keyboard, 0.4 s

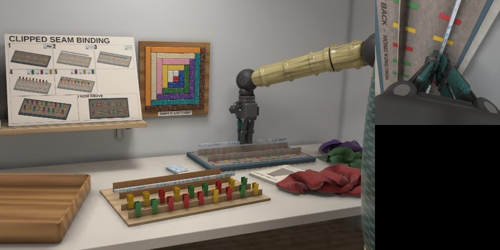R 231 349 1561, 0 100 0, -37 0 93, 5. Base. Camera 1200, 0 19 98, 100 -2 0

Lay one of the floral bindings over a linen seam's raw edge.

> d2 f4 w2 x5
